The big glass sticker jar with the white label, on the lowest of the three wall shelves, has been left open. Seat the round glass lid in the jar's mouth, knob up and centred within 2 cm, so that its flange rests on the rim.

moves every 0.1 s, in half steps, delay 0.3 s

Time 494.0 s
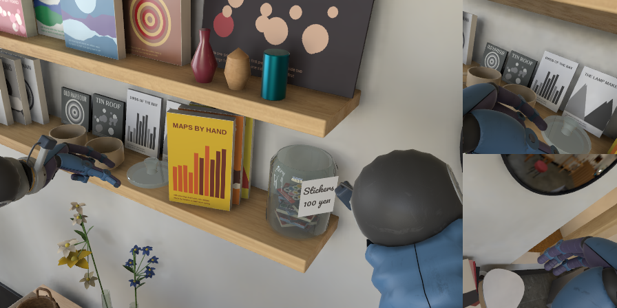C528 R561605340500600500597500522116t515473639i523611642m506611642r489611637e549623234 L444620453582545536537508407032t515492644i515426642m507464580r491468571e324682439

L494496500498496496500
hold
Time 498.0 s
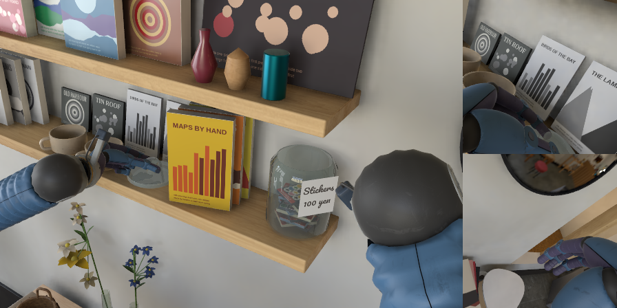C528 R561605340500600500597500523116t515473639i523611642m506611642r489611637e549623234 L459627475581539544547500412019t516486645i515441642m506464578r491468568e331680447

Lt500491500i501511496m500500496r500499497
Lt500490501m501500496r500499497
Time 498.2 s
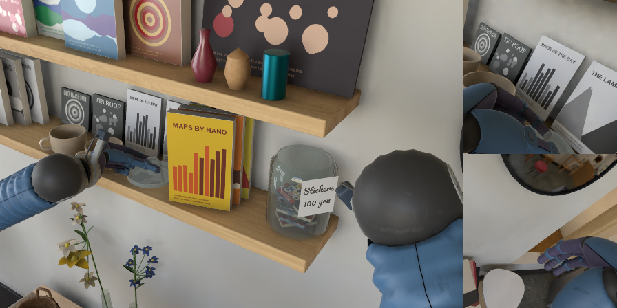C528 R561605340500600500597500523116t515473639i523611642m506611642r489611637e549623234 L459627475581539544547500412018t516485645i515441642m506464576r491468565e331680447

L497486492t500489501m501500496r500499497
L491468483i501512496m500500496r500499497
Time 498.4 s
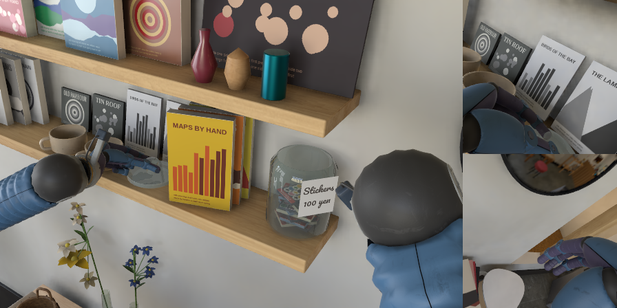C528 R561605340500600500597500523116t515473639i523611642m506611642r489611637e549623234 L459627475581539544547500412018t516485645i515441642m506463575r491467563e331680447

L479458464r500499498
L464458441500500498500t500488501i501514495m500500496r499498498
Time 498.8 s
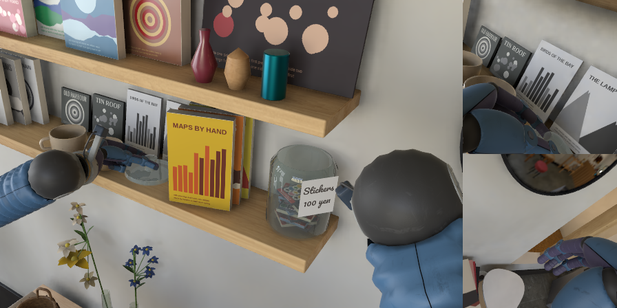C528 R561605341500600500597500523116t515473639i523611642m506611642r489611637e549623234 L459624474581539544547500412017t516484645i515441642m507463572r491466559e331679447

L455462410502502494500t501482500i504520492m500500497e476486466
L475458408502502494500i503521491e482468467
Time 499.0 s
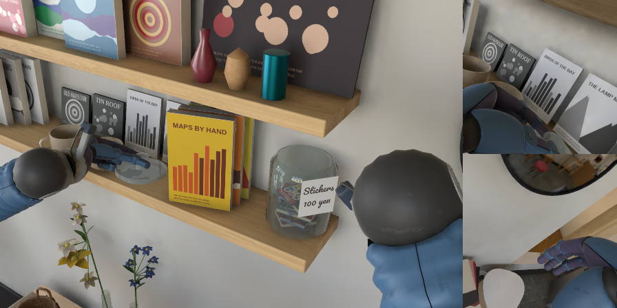C528 R561605340500600500597500523116t515473639i523611642m506611642r489611637e549623234 L454619466581538544548500412016t516483645i514441642m506463569r491464558e330677445

L506456414502502494500t500482500e496446474
L544456425505504492500e515424481
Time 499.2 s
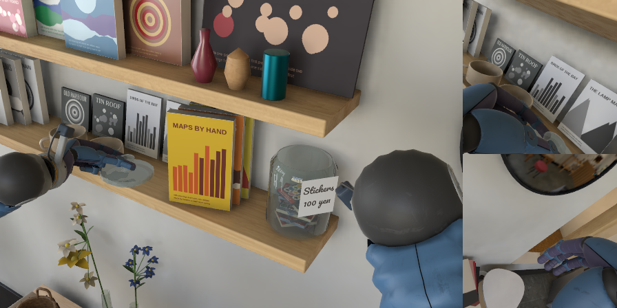C528 R561605340500600500597500523116t515473639i523611642m506611642r489611637e549623234 L449617459582536544547500412016t516483645i515441642m507463569r490464557e327676441

L569458437505504492500
L580460446503502492500
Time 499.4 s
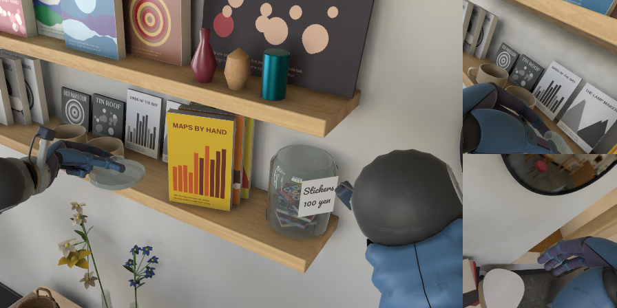C528 R561605340500600500597500522116t515473639i523611642m506611642r489612637e549623234 L446612447583534544547500412016t516482645i516441642m506462568r490464557e325672437

L584458448503502492500
L586458448505504492500e562408499
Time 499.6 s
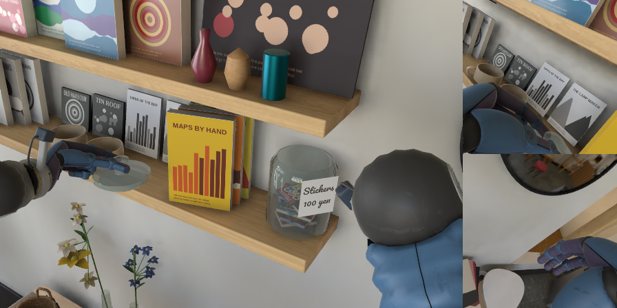C528 R561605340500600500597500522116t515473639i523611642m506611642r489611637e549623234 L453607440584531544546500411016t516482645i515441642m506462567r490464557e326664434

L584460448505504492500e575418512
L584462450503504492500e574418504
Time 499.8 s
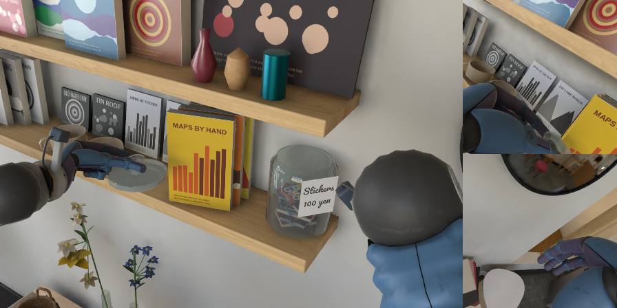C528 R561605341500600500597500523116t515473639i523611642m506611642r489611637e549623234 L461603434585528544546500411016t516482645i515441642m506462567r490464557e329653431

L584460450503504492500e584422508
L582456448505502492500e586424504
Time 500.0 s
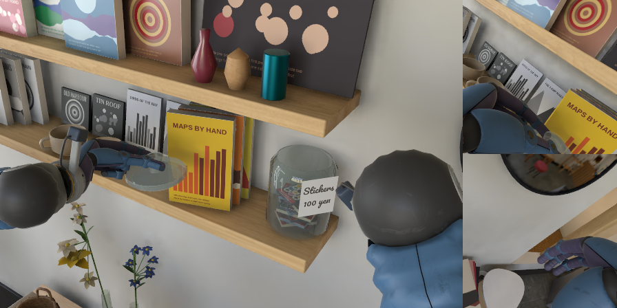C528 R561605340500600500597500522116t515473639i523611642m506611642r489611637e549623234 L471599429586525544545500411016t516482645i515441642m506462567r490464557e335642429

L580462450505502492500e591434511
L574464453505504492500e580440500
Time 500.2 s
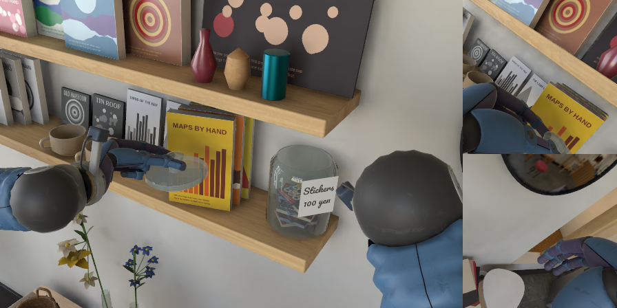C528 R561605341500600500597500523116t515473639i523611642m506611642r489612637e549623235 L480595424587523544545500411016t516482645i515441642m506462567r490464557e343633429

L561468462e565450495
L542474469502502496500e560466506
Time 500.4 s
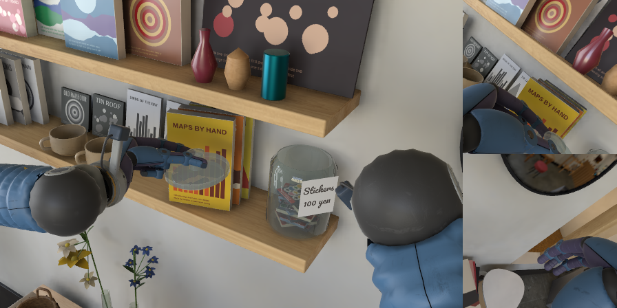C528 R561605340500600500597500523116t515473639i523611642m506611642r489611637e549623234 L489591418588520544545500411016t516482645i515441642m506462567r490464557e352625429

L526484480e549486518
L513492493e527496514
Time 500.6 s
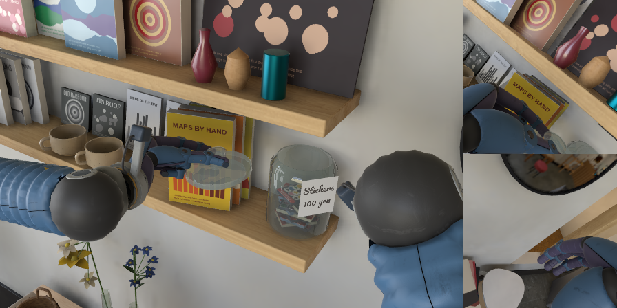C528 R562605340500600500597500522116t515473639i523611642m506611642r489611637e549623235 L496588415588518543544500410016t516482645i515441642m506462567r490464557e360618429

hold
L496494496
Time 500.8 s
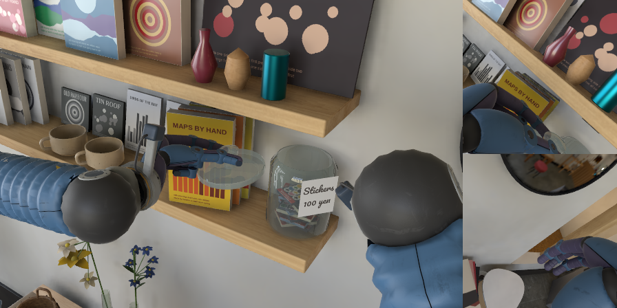C528 R561605340500600500597500522116t515473639i523611642m506611642r489611637e549623235 L501586411589517543544500410016t516482645i515441642m506462567r490464557e366614428

hold
hold
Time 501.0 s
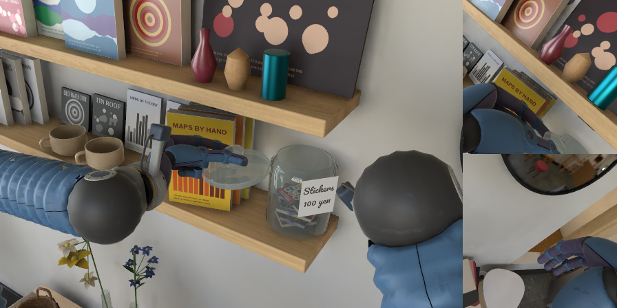C528 R561605341500600500597500523116t515473639i523611642m506611642r489611637e549623235 L503585411589517543543500410016t516482645i515441642m506462567r490464557e369613430

L517498511500498498500i503520492
L534500529500494498500
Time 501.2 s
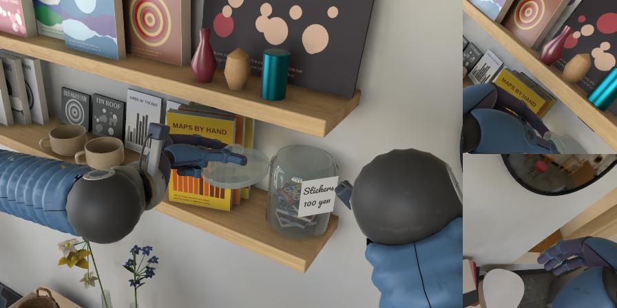C528 R561605340500600500597500523116t515473639i523611642m506611642r489611637e549623235 L502585411589517543543500410016t516482645i515441642m506462567r490464557e369613430

L555502542500492500500e547484510
L566502551502490500500e574490534
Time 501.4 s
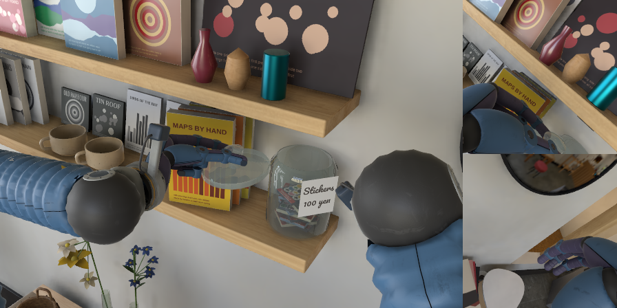C528 R561605340500600500597500522116t515473639i523611642m506611642r489612637e549623235 L503585411589516543543500410016t516482645i515441642m506462567r490464557e369613430

L574504558502490498500e582490536
L574504560500488498500e571484519
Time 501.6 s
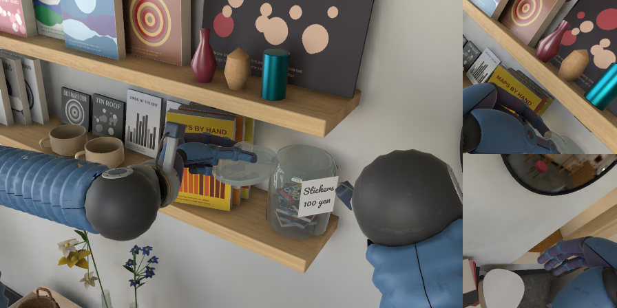C528 R561605340500600500597500523116t515473639i523611642m506611642r489612637e549623235 L508585415588516545546500411016t516482645i516441642m506462567r490464557e372612430

R496496496 L566500551500490498500e567486513
L559500545502492498500e574502532
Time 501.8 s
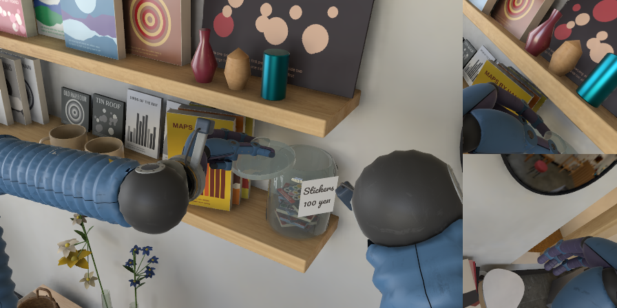C528 R561605340500600500597500522116t515473639i523611642m506611642r489611637e549623235 L516586421586517548549500413016t516482645i516441642m506462567r490464557e379611432

L545502536e560508533
L530502526500498500500e539506519
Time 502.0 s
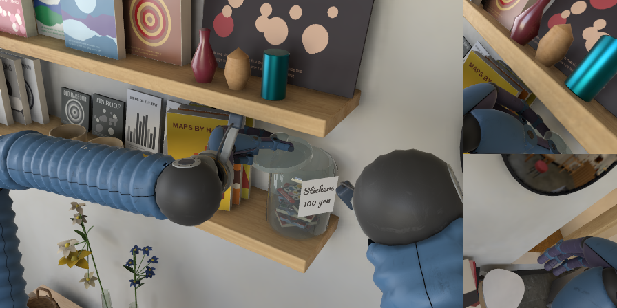C528 R561605341500600500597500523116t515473639i523611642m506611642r489611637e549623235 L523587428584516552553500415016t516482645i516441642m506462567r490464557e386609435

L517498517t502483500
L513498513
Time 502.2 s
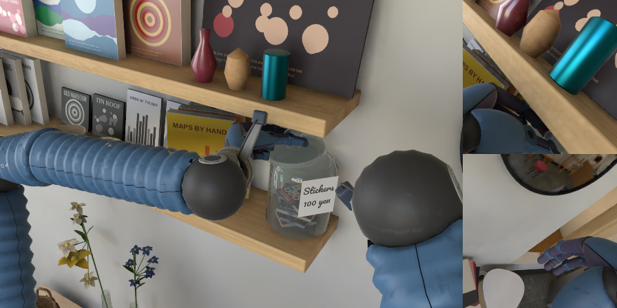C528 R561605340500600500597500522116t515473639i523611642m506611642r489611637e549623234 L530588433583516554555500416016t516482645i516441642m506462567r490464557e393609437

L510502505
L502506498
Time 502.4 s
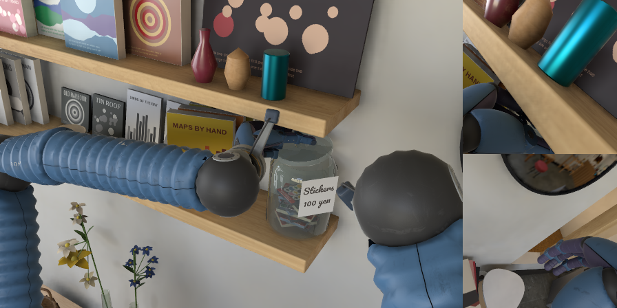C528 R561605341500600500597500523116t515473639i523611642m506611642r489611637e549623235 L533588436582516554555500417016t516482645i516441642m506462567r490464557e396610439

L498506496
L496504498500500502500
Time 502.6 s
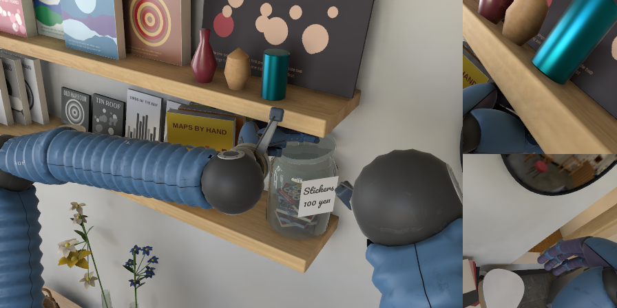C528 R561605340500600500597500522116t515473639i523611642m506611642r489611637e549623234 L534589438582516554555500417016t517482645i516441642m506462567r490464557e398610440

L498500498497500508500
L500500496497500512500
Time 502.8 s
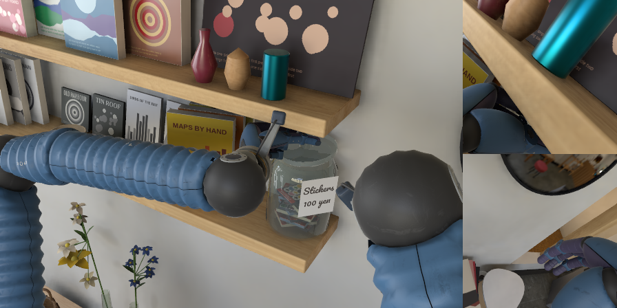C528 R561605340500600500597500522116t515473639i523611642m506611642r489611637e549623234 L535590437582516554555500416016t517482645i516441642m506462567r490464557e398610440

L502500496497500512500
L502500498497500512500
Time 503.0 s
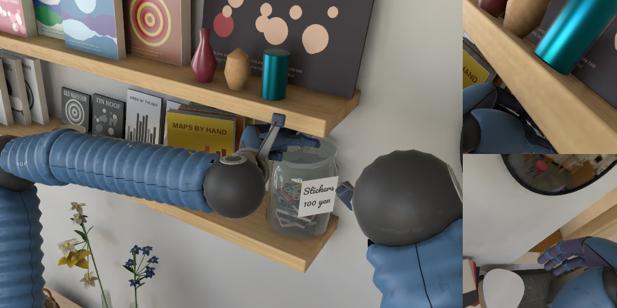C528 R561605340500600500597500523116t515473639i523611642m506611642r489611637e549623234 L534591438582518554555501416016t517482645i516441642m506462567r490464557e398610441

L502500498497498512500
L500500498497498510500
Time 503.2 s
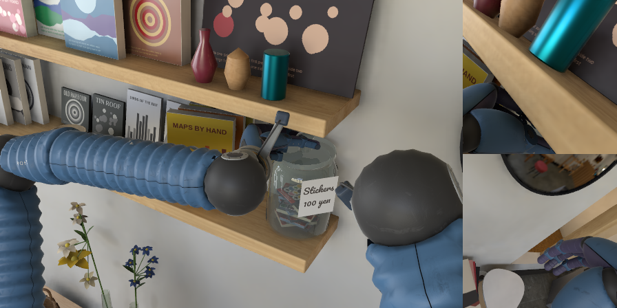C528 R561605340500600500597500523116t515473639i523611642m506611642r489611637e549623234 L535592437581522554555502416016t517482645i516441642m506462567r490464557e398610440

L500498498498500506500
hold
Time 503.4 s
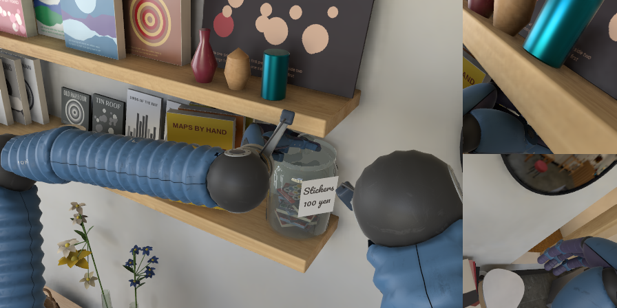C528 R561605340500600500597500523116t515473639i523611642m506611642r489611637e549623234 L535592438580526554555504416016t517482645i516441642m506462567r490464557e399609439

hold
L498498496t500487501i501515495
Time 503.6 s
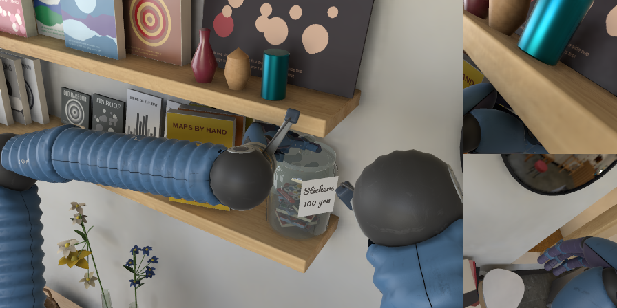C528 R561605340500600500597500523116t515473639i523611642m506611642r489612637e549623234 L535593438579530554555504417016t517482645i516441642m506462567r490464557e400608439

Lt500496500i500505498
Lt500501500i500499500m500500499
Lm500499500
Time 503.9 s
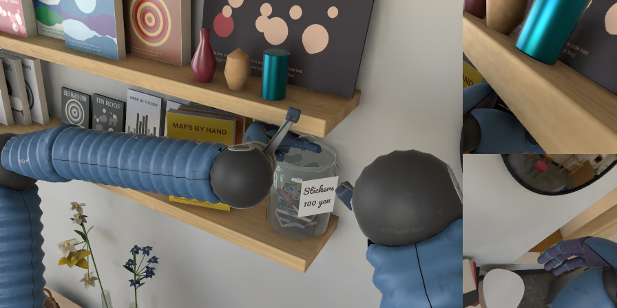C528 R561605340500600500597500523116t515473639i523611642m506611642r489611637e549623235 L535593438579530554555504417016t517482645i516441642m506462567r490464557e400608439

Lt500501500m500500501
Li500500499m500501500
